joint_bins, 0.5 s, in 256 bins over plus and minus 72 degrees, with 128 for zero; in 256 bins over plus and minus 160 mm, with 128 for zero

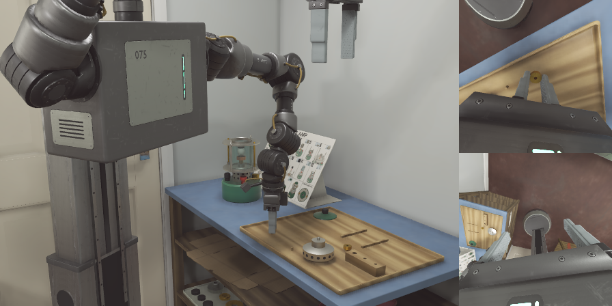R joints 140 -1 -129 69 -77 60 149, 556 -103 606, 0 0 -100, 0 -100 0, 110. L joints 50 81 -122 122 -23 -35 131, 165 464 50, 0 -1 -100, -37 93 -1, 23. Torso joints 893. Base. Camera 832 -853 639, -51 83 -23, 85 52 -2

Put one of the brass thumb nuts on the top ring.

128 127 127 127 128 129 127 255 129 167 126 135 132 145 127 45 127 128 128 128
